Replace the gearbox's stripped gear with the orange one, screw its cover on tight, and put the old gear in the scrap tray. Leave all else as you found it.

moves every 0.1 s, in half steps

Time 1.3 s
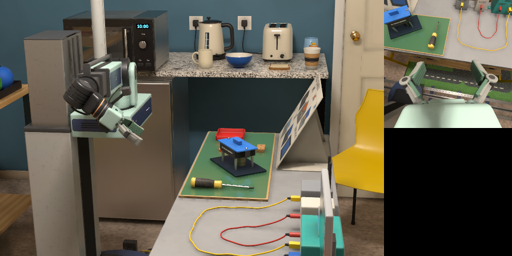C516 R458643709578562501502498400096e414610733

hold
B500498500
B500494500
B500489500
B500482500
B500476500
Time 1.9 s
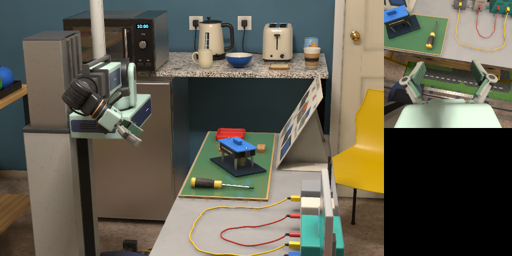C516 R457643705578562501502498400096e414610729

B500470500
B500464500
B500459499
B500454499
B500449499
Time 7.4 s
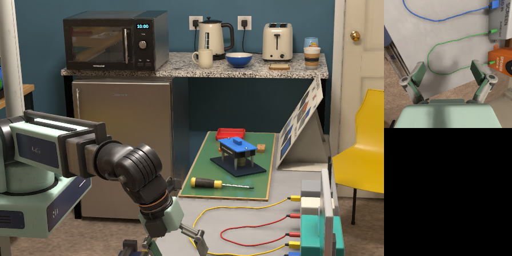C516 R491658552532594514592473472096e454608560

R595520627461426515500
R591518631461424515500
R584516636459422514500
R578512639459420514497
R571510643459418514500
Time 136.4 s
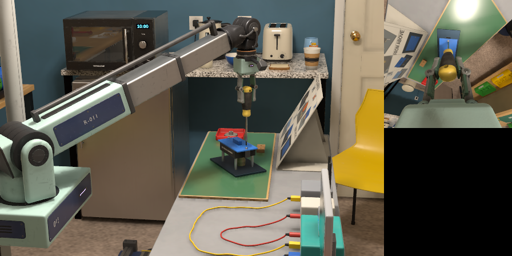C516 R541627764501600500419501441032e522577750

R499508499501352499500
R499508499500394500500
R500506500500442500500
R500502500
hold
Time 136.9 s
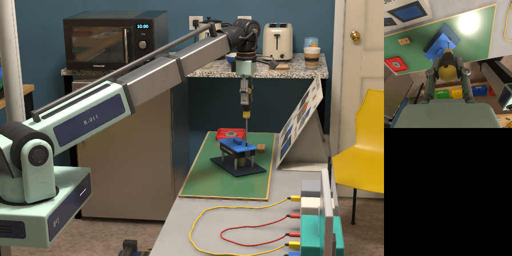C516 R541628764501600501465501406032e522578749

hold
hold
R500506500
R500514500500508500500
R500514500500548500500
R500508500500596500500
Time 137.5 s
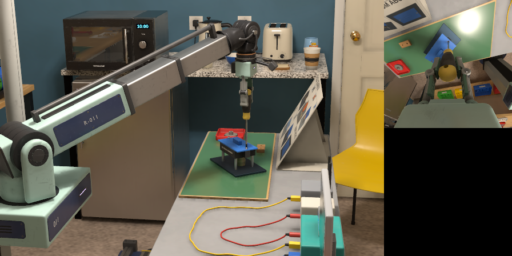C516 R541629764501600501454501411032e521579749

R501506501500634500500
R501506501500650500500
R501506501500656500500
R501506501500656500500
R501506501500658500500
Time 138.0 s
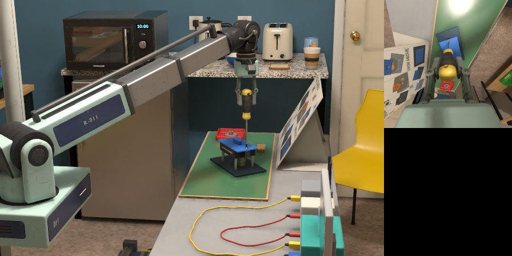C516 R541629764501600499400501497032e522579750

R501506501500656500500
R500506500500656500500
R501506499500656500500
R501506499503658500500
R501506499501658499500
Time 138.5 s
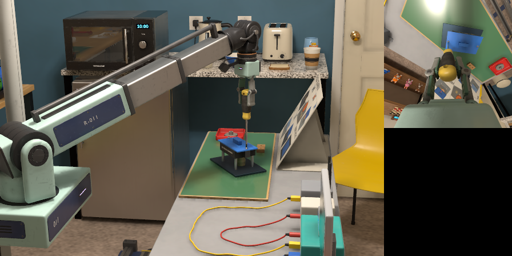C516 R541629764500600499453501588032e522579750

R500506500500656500500
R501506501500656500500
R501506501500656500500
R500506500500658500500
R500506500501658499500
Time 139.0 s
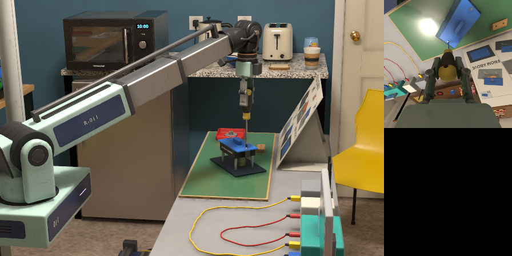C516 R541629764499600500558501581032e523579750

R500506500501656499500
R500506500501656499500
R501506501500656500500
R501506501500658500500
R500506500500648500500
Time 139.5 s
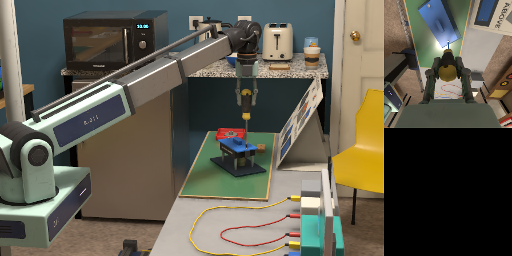C516 R541629764499600501599501484032e523579749

R500496500501608499500
R501488499500552500500
R501484499500474500500
R501484499500408500500
R500490500500366500500
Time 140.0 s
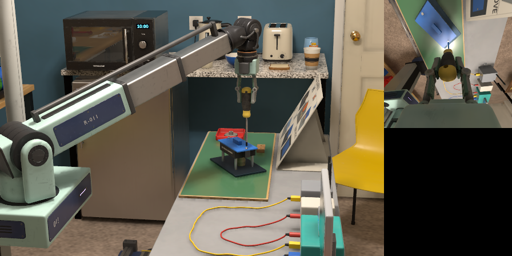C516 R541627764500600501595501470032e522577749

R500496500500350500500
R500498500500346500500
R500500500500346500500
R501500501500346500500
R501500501500346500500
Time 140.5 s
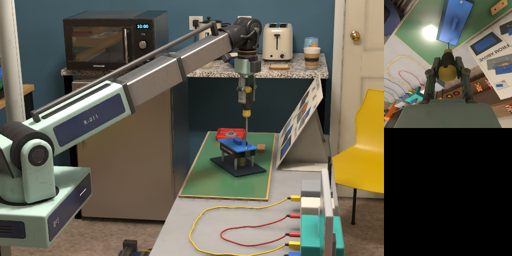C516 R541627764499600500563501578032e523577750

R501500501500344500500
R500500500500344500500
R500500500500344500500
R500500500500346500500
R500500500500346500500
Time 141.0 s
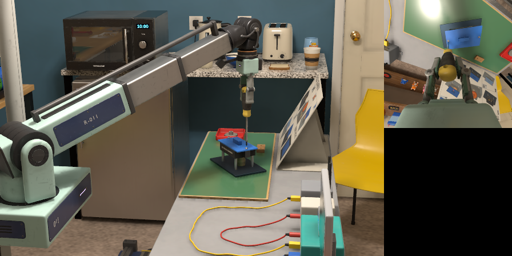C516 R541627764500600499458500591032e523577750

R499500501500346500500
R499498501500344500500
R499498501500344500500
R500498500500344500500
R500500500500344500500
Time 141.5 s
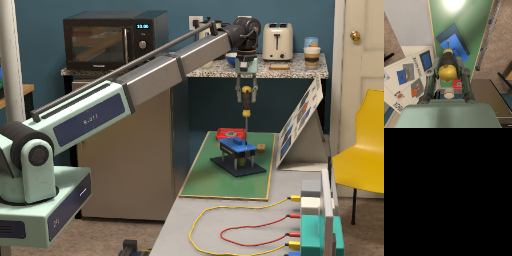C516 R541627764500600499400500503032e522577750

R500500500500344500500
R500500500501346499500
R499504499501346499500
R499510499501354499500
R499516499499394499500
